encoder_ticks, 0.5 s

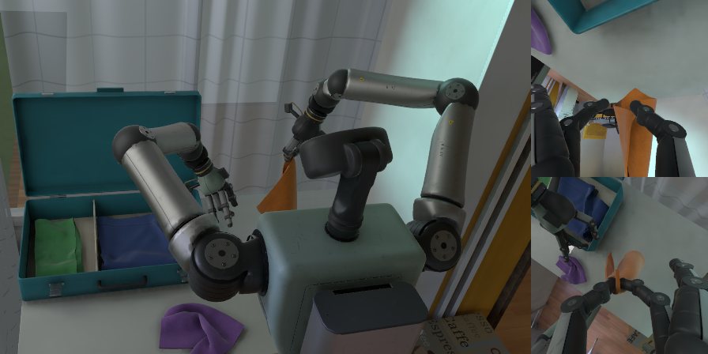R joints 138 25 -129 98 -48 37 -136, 581 -88 411, 13 26 -96, 59 -80 -14, 0, tips 0 -11 142, 23 77 145, 0 5 142, -23 89 140. L joints 107 26 -129 80 -34 50 -44, 582 70 231, -24 -56 -79, 91 -40 0, 29, tips 0 24 145, 23 -101 131, 0 -23 147, -23 -101 130. Torso joints 785. Base. Camera -670 447 1320, 76 -28 -59, -26 -96 13
3616,2327,580,3163,1505,2471,497,0,0,-11,142,23,77,145,0,5,142,-23,89,140,3266,2348,583,2954,1665,2621,1551,29,0,24,145,23,-101,131,0,-23,147,-23,-101,130,785,0,0,2048

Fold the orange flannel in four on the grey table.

3614,2310,546,3121,1538,2547,316,0,0,10,131,23,78,145,0,-23,124,-23,89,140,3270,2328,569,2940,1663,2640,1528,30,0,24,145,23,-103,129,0,-23,147,-23,-103,129,785,0,0,2048
